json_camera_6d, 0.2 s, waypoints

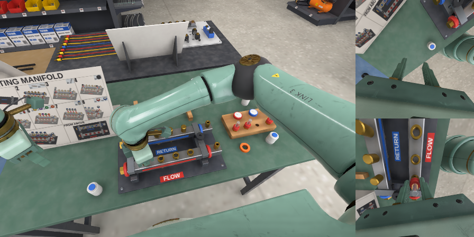R -112 135 546, 1 60 80, 47 70 -54, 26. L -374 101 438, 0 61 79, 75 53 -40, 41. Base. Camera 630, 0 -61 -79
{"right": {"position": [-0.112, 0.135, 0.546], "rotation": [0.885, -0.377, 0.273, 0.466, 0.703, -0.538], "gripper": 0.026}, "left": {"position": [-0.374, 0.101, 0.438], "rotation": [0.663, -0.593, 0.457, 0.749, 0.526, -0.403], "gripper": 0.041}, "base": [0.000, 0.000, 0.000]}

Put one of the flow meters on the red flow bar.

{"right": {"position": [-0.113, 0.139, 0.548], "rotation": [1.000, 0.006, -0.014, -0.013, 0.800, -0.600], "gripper": 0.016}, "left": {"position": [-0.374, 0.101, 0.437], "rotation": [0.662, -0.594, 0.457, 0.749, 0.526, -0.402], "gripper": 0.041}, "base": [0.000, 0.000, 0.000]}
